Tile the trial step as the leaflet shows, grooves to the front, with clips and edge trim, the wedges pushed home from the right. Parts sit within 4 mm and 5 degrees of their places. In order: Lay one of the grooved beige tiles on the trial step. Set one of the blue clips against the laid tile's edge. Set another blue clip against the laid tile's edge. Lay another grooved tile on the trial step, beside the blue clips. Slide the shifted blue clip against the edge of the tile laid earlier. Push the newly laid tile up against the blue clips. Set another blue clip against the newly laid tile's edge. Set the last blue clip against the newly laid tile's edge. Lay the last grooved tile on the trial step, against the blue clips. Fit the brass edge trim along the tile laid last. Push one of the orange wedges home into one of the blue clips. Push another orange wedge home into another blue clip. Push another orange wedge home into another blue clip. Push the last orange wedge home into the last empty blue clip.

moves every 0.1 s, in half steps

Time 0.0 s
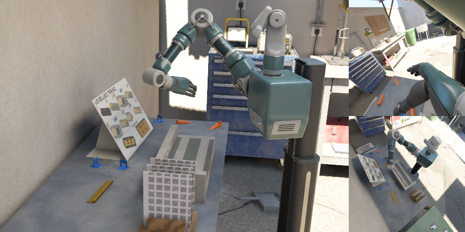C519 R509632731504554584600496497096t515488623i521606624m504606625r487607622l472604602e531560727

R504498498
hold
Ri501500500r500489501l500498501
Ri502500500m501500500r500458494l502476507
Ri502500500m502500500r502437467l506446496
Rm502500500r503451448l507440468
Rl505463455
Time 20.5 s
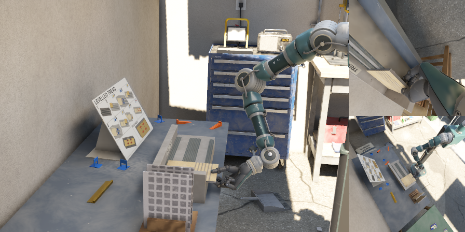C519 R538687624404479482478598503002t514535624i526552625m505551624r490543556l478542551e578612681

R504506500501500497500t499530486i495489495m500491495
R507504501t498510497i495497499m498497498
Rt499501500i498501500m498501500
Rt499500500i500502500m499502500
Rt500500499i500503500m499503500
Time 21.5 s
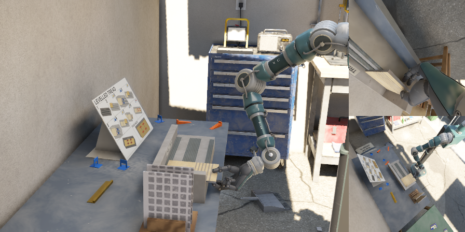C519 R540688624404481482480598503021t514527624i524564625m505563625r490541561l478539555e578612681

R530496513500502484500t501502500r500500502
R533494523498502476500m501501500r500500502l500500503
R534494529495502471500t500502500r500500502l500499502
R530498529496502472500r500499503l500500502
R521502523498500479500r500500502
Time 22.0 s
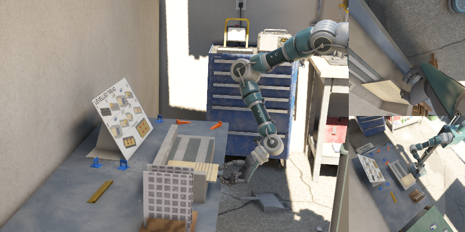C519 R547688631401502483501600501020t515529624i524564626m506564625r490540565l478539559e574603686

R503510514499500489500
R488518507500500496500
R480514504
R474504503
R478500501t501506500
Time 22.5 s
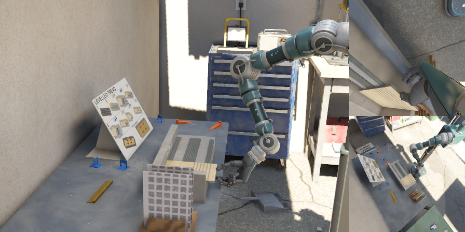C519 R545691633402507483507600501024t513525625i524564626m506564625r490540566l478539559e573600686

Rt502507499
Rt502508499
Rt503509499
R495500496t503506499i500503500m500503500
R509494495501500497500t503502499i500507500m500507500
R523482492498502492500t503501499
R527454487496502484500t501499499
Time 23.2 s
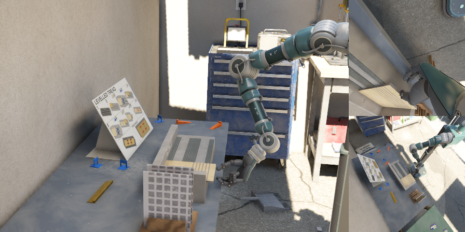C519 R546689633402509483509600500028t516527624i524570626m506570625r490540566l478539559e572599686

R525430479494504476500t499496500
R520430462493514474500t498496500
R516444446492524477500
R512454434494528481500
R511458433494530481500
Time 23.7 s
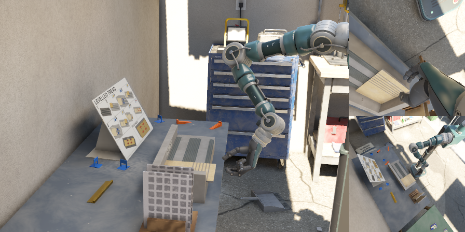C519 R551674622404529497530595490033t515523624i524571626m506571625r490540566l478539559e564588683

R511462433492532481500
R509462433491532484500
R510462431490530485500
R509462433489530483500
R509464436487530484500
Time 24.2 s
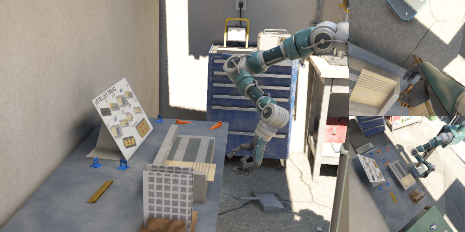C519 R554665605413546520540587472033t515523624i524571626m506571625r490540566l478539559e566600674

R507466442489528488500
R508472455491522491500
R507482471494514494500
R504490486496506497500
hold
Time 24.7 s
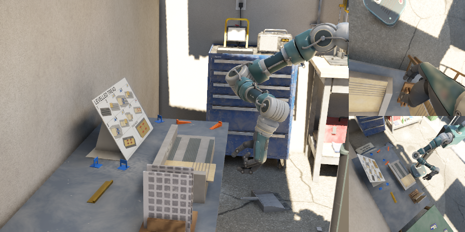C519 R555659595422554531541582459033t515523624i524571626m506571625r490540566l478539559e567607666

hold
hold
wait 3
R502500499
hold
hold
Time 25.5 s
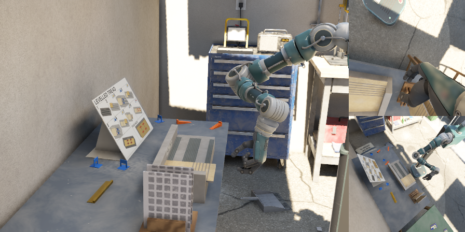C519 R555659595422554530541582459033t515523624i524571626m506571625r490540566l478539559e567607666

hold
B501499498
B505498492
B510497484
B515495475
B520493467
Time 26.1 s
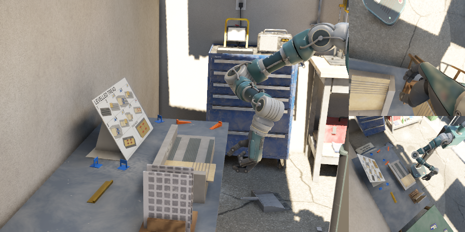C519 R551659597423554534539582457033t515523624i524571626m506571625r490540566l478539559e565607668

B524492459
B528490452
B532488445
B536486439
B539485433
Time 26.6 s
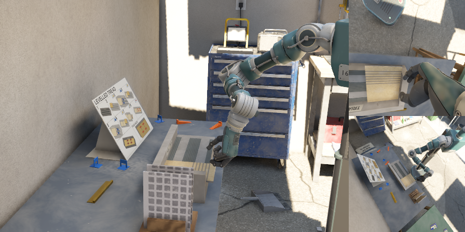C519 R535659609430554546531582451033t515523624i524571626m506571625r490540566l478539559e560607678

B542484429
B544483425
B545482422
B546482419
B548481418
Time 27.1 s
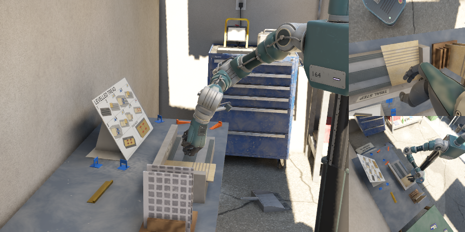C519 R510659638447554565515582444033t515523624i524571626m506571625r490540566l478539559e557607694

B548481417
B548481418
B547481419
R504498500 B546482421
B544483424
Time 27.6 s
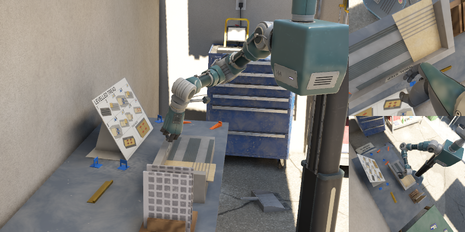C519 R496659672470554578497582442033t515523624i524571626m506571625r490540566l478539559e558607712

B542484428
B539485433
B536486438
B532488444
B529489451
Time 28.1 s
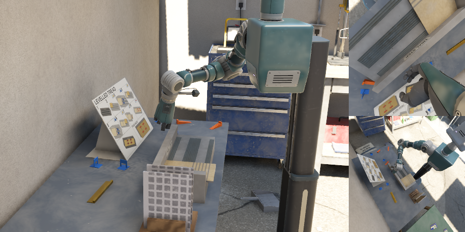C519 R493659702490554583483582445033t515523624i524571626m506571625r490540566l478539559e562607725

B525491458
B520493466
B515495474
B510497482
B506499490
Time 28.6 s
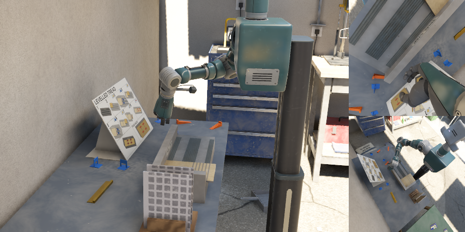C519 R495659716500554584477582447033t515523624i524571626m506571625r490540566l478539559e566607731

hold
hold
hold
hold
hold
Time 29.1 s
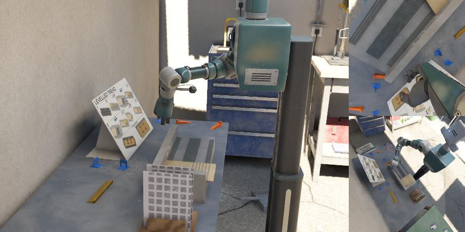C519 R495659716500554584476582447033t515523624i524571626m506571625r490540566l478539559e566607731

R488502482496506502500
R472508465491514505500
R457512450488522507500
R448516442487528509500
R444518439485530510500
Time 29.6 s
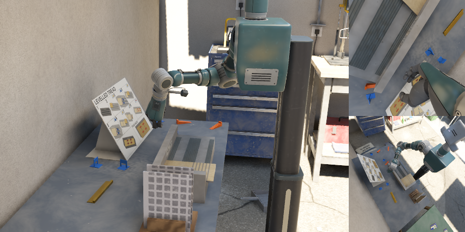C519 R486662707510561578464576445033t515523624i524571626m506571625r490540566l478539559e558617723

R443518440484530513500
R443518445485530515500
R445518448487530514500
R445518453487530514500
R445518457486530517500
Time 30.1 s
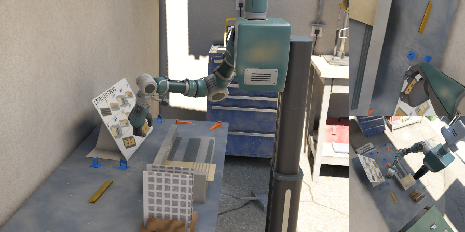C519 R471668692523573565441563450033t515523624i524571626m506571625r490540566l478539559e545627708

R447518461489530517500
R446516463489530517500
R446518468492530518500
R447518469493530520500
R449518473493530520500
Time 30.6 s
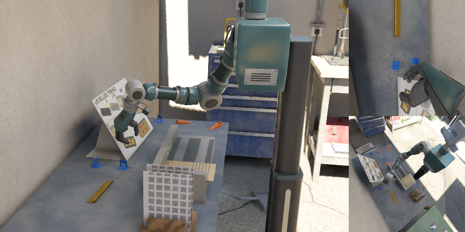C519 R456674682526583550419547465033t515523624i524571626m506571625r490540566l478539559e538632696

R449518477494530519500
R449520482494530519500
R448520485495530521500
R450518488498530522500
R451518490500530521500
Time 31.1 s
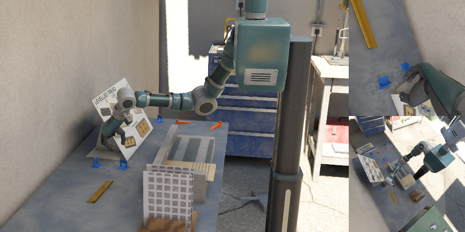C519 R441679678523589538405530488033t515523624i524571626m506571625r490540566l478539559e532634686

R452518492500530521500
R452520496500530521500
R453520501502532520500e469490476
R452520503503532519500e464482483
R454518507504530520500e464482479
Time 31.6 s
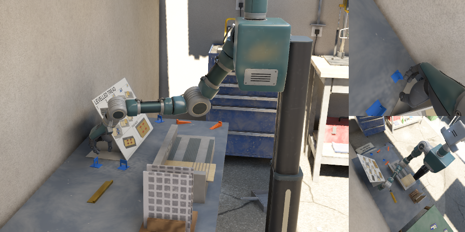C519 R427685677517593533402512517033t515523624i524571626m506571625r490540566l478539559e524632678

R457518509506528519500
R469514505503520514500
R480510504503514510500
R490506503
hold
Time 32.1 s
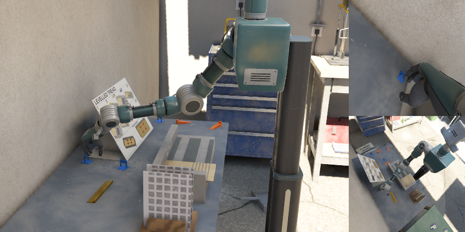C519 R419689679512594533406501534033t515523624i524571626m506571625r490540566l478539559e517628672

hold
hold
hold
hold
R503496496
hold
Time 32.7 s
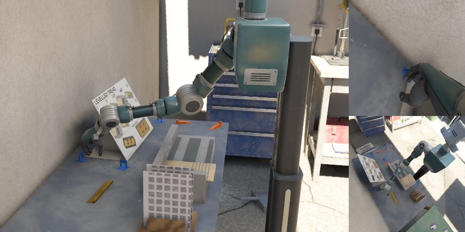C519 R419689679512594533406500534033t515523624i524571626m506571625r490540566l478539559e518629672

R503498496
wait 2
R502474499
R502448499
R502422499
R504404498
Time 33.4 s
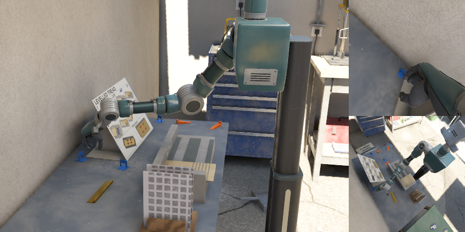C519 R419679679512594533406500534033t515523624i524571626m506571625r490540566l478539559e518629674

R501392497e488484529
R501392497e479474536
R500396500e477472528
R501404497
R503424496500500500500
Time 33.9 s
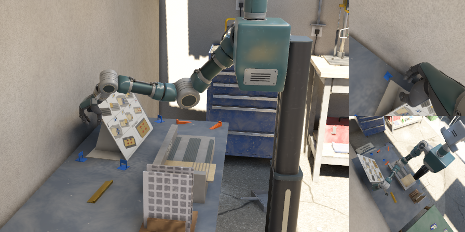C519 R419652679512594533406500534033t515523624i524571626m506571625r490540566l478539559e514624681

R503448496
R502474499
hold
R502498499
hold
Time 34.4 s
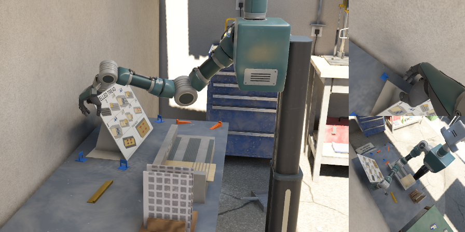C519 R419645679512594533406500534033t515523624i524571626m506571625r490540566l478540559e513622681

hold
R503500496 B500496504
B500489511
B500481519
B500473526
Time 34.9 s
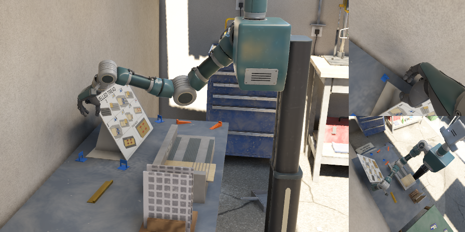C519 R418645678511594533405500531033t515523624i524571626m506571625r490540566l478540559e511622683

B501466532
B502461538
B502456543
B502453547
B502450550
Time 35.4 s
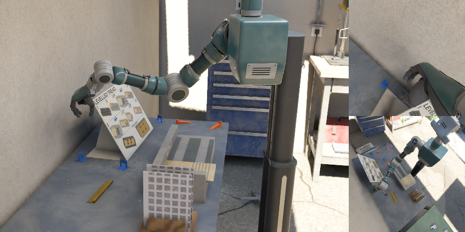C519 R411645676506594534401500517033t515523624i524571626m506571625r490540566l478540559e502622695

B502448551
B503448551
B503449550
B502451548
B502454545
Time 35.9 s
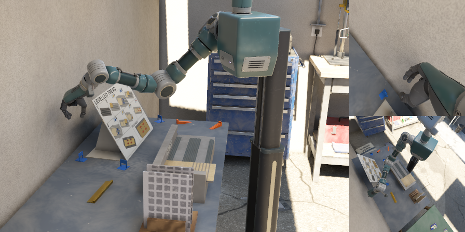C519 R403645671499594535400500498033t515523624i524571626m506571625r490540566l478540559e489622706

B502459541
B501464536
B500470530
B500477523
B501485515
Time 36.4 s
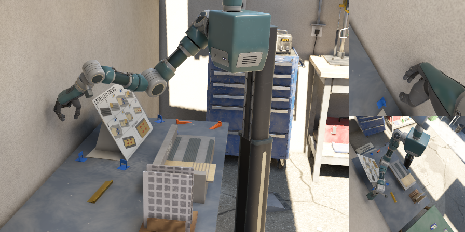C519 R398645667495594535401500486033t515523624i524571626m506571625r490540566l478540559e479622713

B500493507
hold
hold
hold
hold
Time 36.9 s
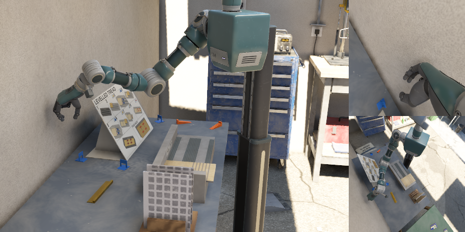C519 R398644665494594535401500484033t515523624i524571626m506571625r490540566l478540559e478622713

R502498504500502500500
R504494516500508500500
R505488534500516500500
R507482555502526499500
R508478569503534501500
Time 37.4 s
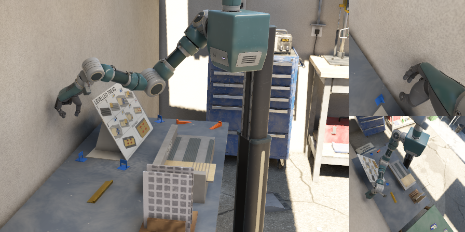C519 R398643671498594535400500492033t515523624i524571626m506571625r490540566l478540559e478622715

R506476574503536501500
R507476576502536499500
R507488571502534499500
R507506560500530500500
R506540540502522499500
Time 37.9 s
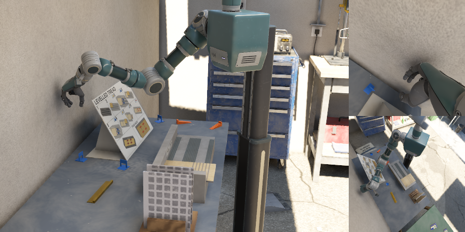C519 R400639691509593534403500525033t515523624i524571626m506571625r490540566l478540559e478623721

R505574522502512499500
R504596507
R503606501
R504608498e521516500
R504608498e516512496
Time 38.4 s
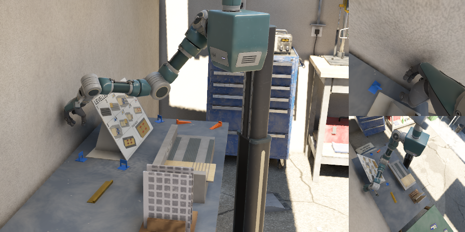C519 R400665695512593534405501532033t515523624i524571626m506571625r490540566l478540559e484628721

R504604500e513510491
R504596500e510508485
R504574500e504504486
R504550498
R502524499
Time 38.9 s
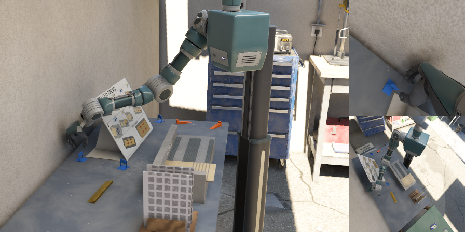C519 R400688695512593534405501532033t515523624i524571626m506571625r490540566l478540559e487630718

hold
hold
hold
R504498500500502500500
hold
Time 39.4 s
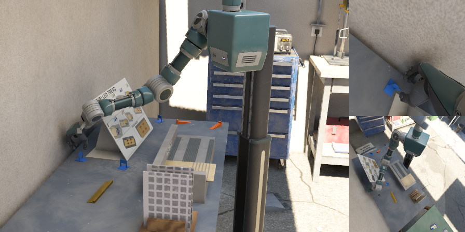C519 R400689695512593534405500533033t515523624i524571626m506571625r490540566l478540559e487630718

R504504498t500504500i500494500m500495500
R507518496501500502500
R509526495503502501500t500504500i500494500m500495500
R509528495t500503500i500494500m500495500
R504522495t500503500i500494500m500495500
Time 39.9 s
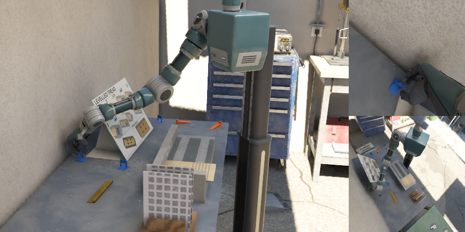C519 R401694695512593535406500533022t515527624i524564626m506565625r490540566l478540559e487630716

R504514498t500503501i500494500m500495500
R503506501t500503501i500494500m500495500
Rt500504500i500494500m500495500
Rt500506500i500493500m500495500
Rt500506500m500495500
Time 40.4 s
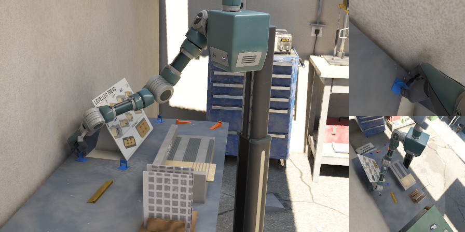C519 R401696695512593535406500533006t515534625i524553626m506556625r490540566l478540559e487630715

Rt500506500i500496499m500495500
Rt500506500m500495500
Rt500502499i500498499m500499499
Rt501507497i499495498m500498498
Rt501512495i498493497m499495497r500500497l500500498
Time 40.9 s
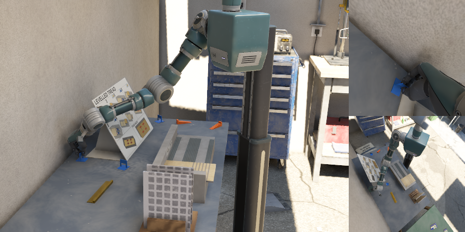C519 R401696695512593535406500533000t515537625i524550625m507553625r490540566l478540559e487630715

R502488499t501515494i497492497m499493496l501500497
R502470499m499494497r500500497
R502444499t502514495r500500497l501501498
R502416499l500500498
R504398498r500500497l500500498
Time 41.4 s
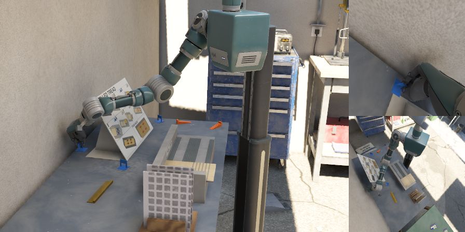C519 R401682694512593535406500533000t515538624i523550625m506552625r490540561l479540555e488630718

R504392498
R502390499r500501497l500501498
R502388499e474480512
R502388499
R502388499r499501498l500501498
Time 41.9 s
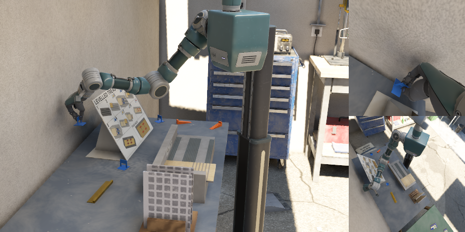C519 R401655695512593535406500534000t515538624i523550625m506552625r491541558l479541553e483627722

R504388498502498499500
R505388497
R518400495503494501500
R541422487503484501500
R563452477503474501500
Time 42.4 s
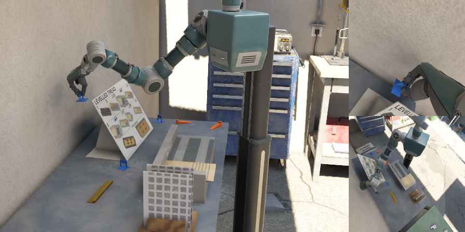C519 R405628693510593537404499528000t515538624i523550625m506552625r490542556l478542551e477622722

R580486471501468502500
R588512469502464504500e541534537
R589526470504462503500
R589532470504462503500
R589536470501462502500
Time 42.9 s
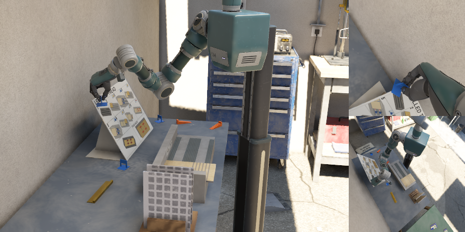C519 R427631686494592539400496494000t515538624i523550625m506552625r490542556l478542551e488630731

R590536469501464502500
R590536469501464502500
R589538470502462504500
R589538470502462504500
R589538470501464502500
